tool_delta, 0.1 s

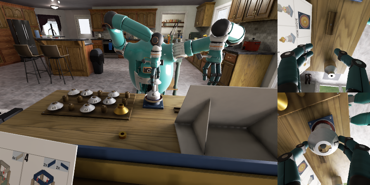R 97 274 757, 0 100 1, 33 -1 94, 77, tips 0 -49 145, 12 45 147, -12 45 147. L 350 220 626, -1 100 0, 1 0 100, 57, tips 0 37 146, 12 -37 147, -12 -37 147. Base. Camera 423, 0 42 91, 100 0 0

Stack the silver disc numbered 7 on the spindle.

R501500504500500500485t500510500i500494500m500492500 L500500500500500500499t500500500i500501500m500500500
